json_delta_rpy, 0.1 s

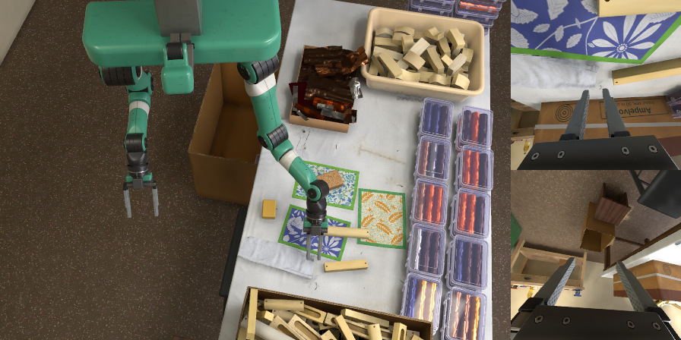R 261 -199 158, 71 0 -71, 0 100 0, 80. L 409 374 59, 66 -5 -75, 10 99 3, 25. Base. Camera 1039 134 1845, -48 3 -88, 5 100 0

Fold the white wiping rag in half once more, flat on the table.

{"left": {"position": {"x": -0.2, "y": 0.2, "z": 0.3}}}
